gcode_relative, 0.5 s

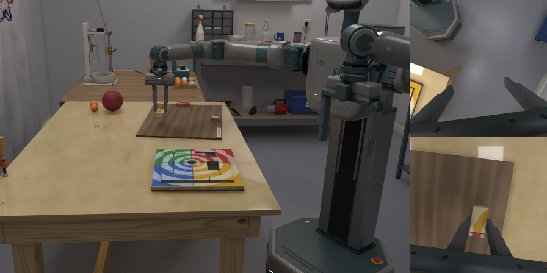R 522 -651 84, 0 -1 -100, 77 -64 0, 38. L 603 425 259, 0 0 -100, 0 100 0, 128. Base. Camera 1484 1032 620, -56 -76 -33, -81 58 2

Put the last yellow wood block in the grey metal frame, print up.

T1 G91 G1 X28.4 Y136.0 Z0.1 A0.1 B0.0 C1.4 S25.9
